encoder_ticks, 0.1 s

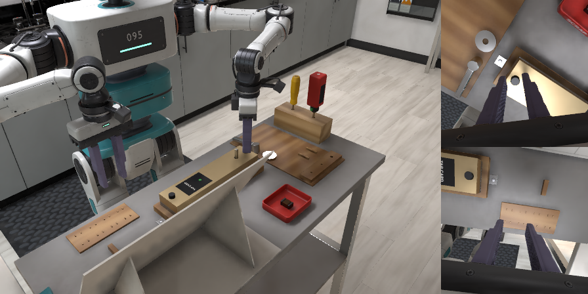R joints 81 56 -71 121 -89 102 -120, 381 -232 148, 0 0 -100, 7 -100 0, 40. L joints 90 42 -95 109 -91 85 -67, 430 165 84, 0 0 -100, 72 -69 0, 28. Torso joints 392. Base. Camera 1088 -489 696, -64 53 -55, 65 76 -2
2966,2686,1240,3428,1041,3212,686,40,3078,2524,967,3285,1012,3020,1285,28,392,0,0,2048

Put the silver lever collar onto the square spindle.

2966,2685,1240,3428,1040,3212,687,40,3082,2570,972,3286,1018,3026,1241,55,392,0,0,2048
